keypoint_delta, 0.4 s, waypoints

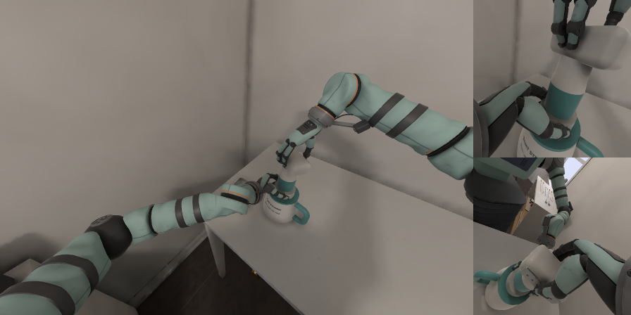R 163 285 345, 1 100 1, -96 1 -27, 51, tips 12 7 104, 17 71 106, 3 71 105. L 153 403 342, 87 50 0, 0 0 -100, 60, tips 13 -7 105, 20 -79 107, 6 -79 105. Base. Head 0 26. Camera 521, 0 62 78, 100 0 0

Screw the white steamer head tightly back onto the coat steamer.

R500502496478501449520499548t505547483i500471494m500484496 L499500499501500516501500486t504456486i498518501m499527494 B500500500
